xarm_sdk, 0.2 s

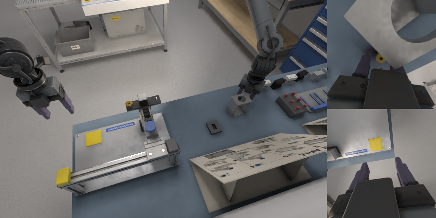R 226 -318 1046, 1 0 -100, 0 -100 0, 63. L 209 451 815, 0 0 -100, -76 -65 0, 45. Base. Camera 625 -77 1500, -56 15 -82, 28 96 -2
right.set_servo_cartesian([226.3, -318.3, 1045.9, 179.8, -0.3, 0.0])
right.set_gripper_position(574)
left.set_servo_cartesian([209.3, 451.5, 815.3, -179.7, 0.0, -49.8])
left.set_gripper_position(411)
base.move(0.0, 0.0, 0.0)

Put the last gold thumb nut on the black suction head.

right.set_servo_cartesian([226.1, -318.4, 1045.7, 179.8, -0.3, 0.0])
right.set_gripper_position(579)
left.set_servo_cartesian([209.1, 451.5, 815.3, -179.7, 0.1, -49.8])
left.set_gripper_position(176)
base.move(-0.1, -0.1, 0.0)
